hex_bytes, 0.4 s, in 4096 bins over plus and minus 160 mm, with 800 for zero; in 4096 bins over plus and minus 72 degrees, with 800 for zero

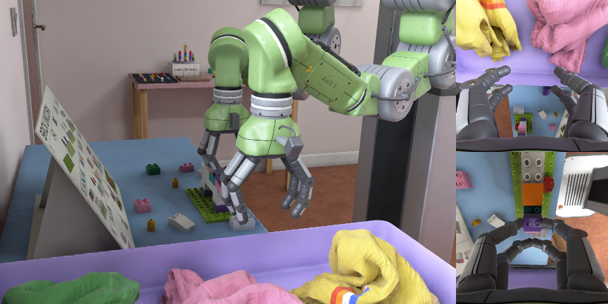R 4 352 1024, 0 100 0, 94 0 34, 25, tips 19 -19 146, 18 22 146, -18 5 141, -18 -5 141. L 66 309 723, -1 100 0, -95 -1 -31, 70, tips 18 43 145, 18 -43 145, -18 -43 146, -18 43 146. Base. Camera 460, 1 29 96, 100 -3 0

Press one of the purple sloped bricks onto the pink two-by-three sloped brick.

7FF7FF82F800800800EBC8008008008008008008008008008008008007FC7FF7FE80080080071D800800800800800800800800800800800800800800800
